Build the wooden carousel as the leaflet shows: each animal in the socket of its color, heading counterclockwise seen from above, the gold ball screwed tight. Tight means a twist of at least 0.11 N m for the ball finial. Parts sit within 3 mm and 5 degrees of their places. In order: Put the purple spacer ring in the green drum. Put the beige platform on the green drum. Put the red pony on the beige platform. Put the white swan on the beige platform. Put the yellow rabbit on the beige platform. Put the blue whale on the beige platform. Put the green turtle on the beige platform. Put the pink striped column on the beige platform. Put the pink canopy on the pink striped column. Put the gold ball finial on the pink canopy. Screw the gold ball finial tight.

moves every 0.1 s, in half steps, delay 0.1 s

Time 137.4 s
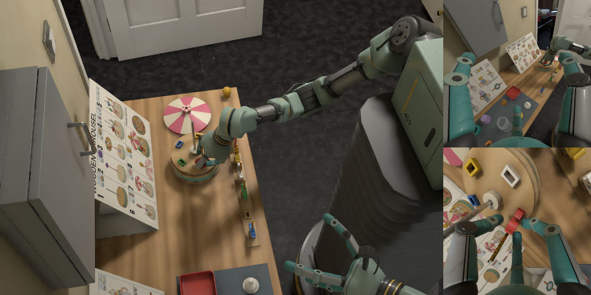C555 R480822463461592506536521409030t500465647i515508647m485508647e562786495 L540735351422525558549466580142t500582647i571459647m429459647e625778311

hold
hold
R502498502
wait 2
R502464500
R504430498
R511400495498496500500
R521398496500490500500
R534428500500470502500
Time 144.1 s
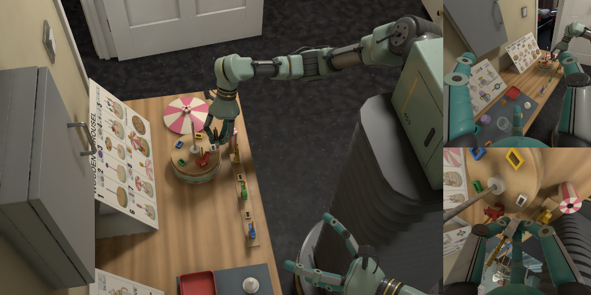C555 R492815480486591460598518509010t500478650i508504647m493504647e566779523 L540735351422525558549466580142t500582647i571459647m429459647e625779311

R493526509
hold
hold
hold
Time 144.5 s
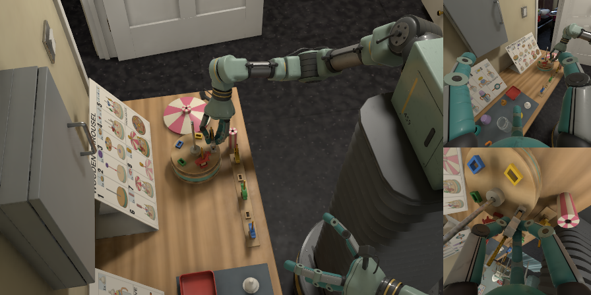C555 R490819482487591460598518509010t500478650i508504647m493504647e565779521 L540735351422525558549466580142t500582647i571459647m429459647e625779311

hold
hold
hold
R502496498
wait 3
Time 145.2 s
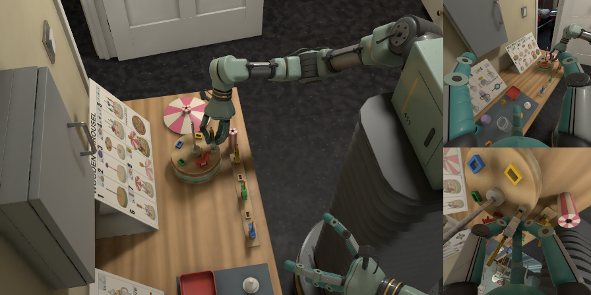C555 R490819482486591460598518509010t500478650i508504647m493504647e565779521 L540735351422525558549466580142t500582647i571459647m429459647e625779311

R502500502500502504500
R502502504501502506500
R504506502501502506500
R504506498
R505506494
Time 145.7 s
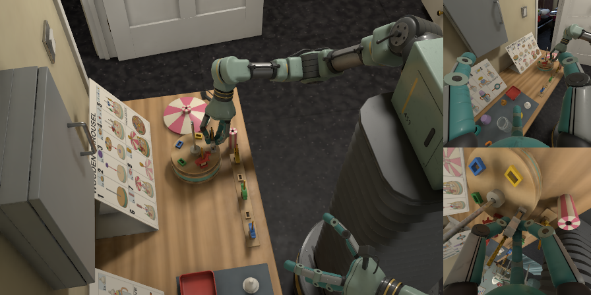C555 R490819482483591461597521508010t500478650i508504647m493504647e567780521 L540735351422525558549466580142t500582647i571459647m429459647e625779311

R503506494
R502504496
R502504500
R502502500
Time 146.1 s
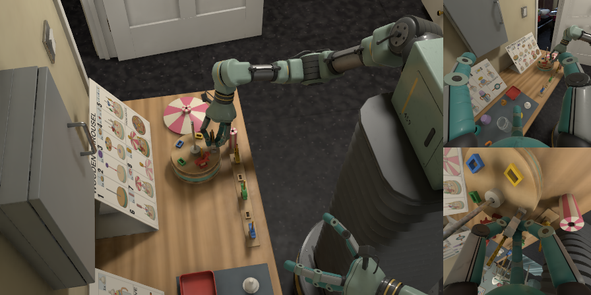C555 R490821481483591461597521508010t500478650i508504647m493504647e567781521 L540735351422525558549466580142t500582647i571459647m429459647e625779311

hold
R502498500
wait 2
R502500500
R502504500
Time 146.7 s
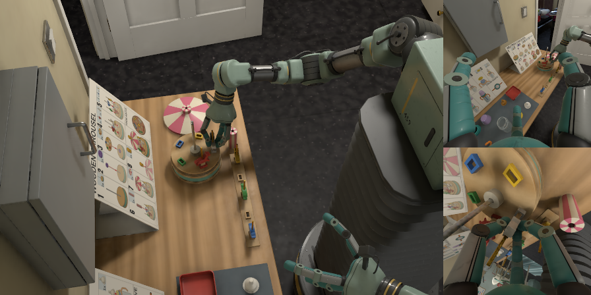C555 R490821481483591461597521508010t500478650i508504647m493504647e567781520 L540735351422525558549466580142t500582647i571459647m429459647e625779311

R502506500
R502504500
R502500496500506502500
R503498490500516502500
